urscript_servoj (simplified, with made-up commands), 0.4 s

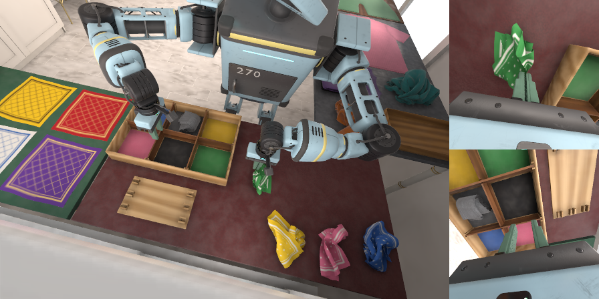R joints 122 66 -99 119 94 -88 -37, 421 -314 195, 0 1 -100, 100 -1 0, 30. L joints 100 26 -92 112 77 -87 -92, 403 64 87, 0 0 -100, 1 -100 0, 2. Torso joints 447. Base. Camera 785 -43 793, -51 -4 -86, -22 97 9
right: servoj([2.1369, 1.1487, -1.7291, 2.0795, 1.6462, -1.5350, -0.6376])
right: rq_move(185)
left: servoj([1.7368, 0.4459, -1.6085, 1.9517, 1.3387, -1.5227, -1.6144])
left: rq_move(250)
set_torso([0.447])
set_base([0.000, 0.000, 0.0000])

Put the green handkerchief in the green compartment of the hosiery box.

right: servoj([2.1837, 1.2150, -1.7657, 2.0576, 1.6584, -1.5485, -0.7267])
left: servoj([1.7377, 0.2982, -1.5982, 1.8635, 1.3468, -1.5434, -1.5591])
left: rq_move(248)
set_torso([0.448])
